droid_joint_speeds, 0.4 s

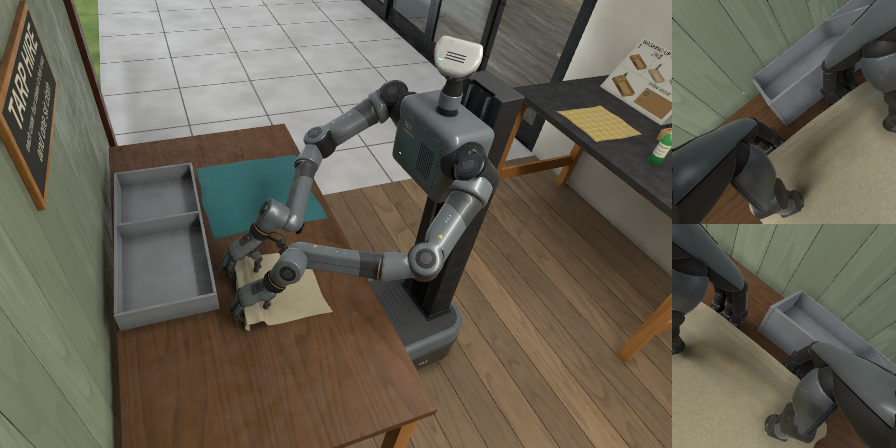R joints 62 19 -69 65 31 -61 73, 711 16 19, 1 5 -100, 100 -6 1, 54, tips 17 12 123, 27 82 125, 6 82 124, -16 82 121. L joints 49 36 -50 72 45 -52 32, 730 156 21, -1 -7 -100, -98 21 0, 54, tips 17 -11 123, 27 -82 125, 6 -82 125, -16 -83 121. Torso joints 623. Base. Camera 932 947 1129, -36 -63 -69, -90 43 7

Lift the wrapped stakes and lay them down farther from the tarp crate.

[-0.01, 0.01, 0.01, 0.01, 0.00, 0.00, 0.00, 0.51, 0.000, 0.014, -0.001, 0.001, -0.011, 0.001, 0.000, -0.010, 0.000, 0.000, -0.010, 0.000, 0.00, 0.00, 0.00, -0.01, 0.01, 0.01, -0.02, 0.51, 0.000, -0.013, 0.003, 0.001, 0.010, 0.001, 0.000, 0.009, 0.000, 0.001, 0.010, 0.000, 0.000, 0.000, 0.000, 0.000]
